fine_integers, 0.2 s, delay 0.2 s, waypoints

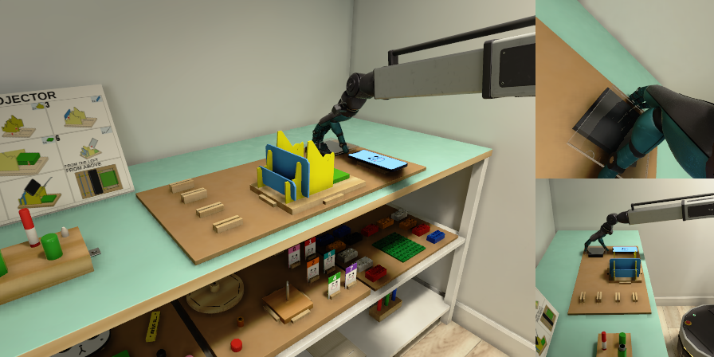R 748 -492 790, -3 -3 -100, 92 -39 -2, 93, tips 15 -24 115, 21 115 112, 4 115 118, -12 115 114, -29 112 91. Base. Camera 351 541 1147, 48 -78 -39, -86 -51 -3
74759,-49168,79042,26161,17278,-581,9310,1500,-2414,11478,2084,11549,11217,408,11541,11752,-1217,11516,11386,-2854,11165,9083,0,0,0

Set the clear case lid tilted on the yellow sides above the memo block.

74766,-49138,78851,26156,17232,-603,9310,1429,-1615,11896,2084,11176,11353,407,11414,11639,-1219,11595,11317,-2864,10713,9426,22,16,0
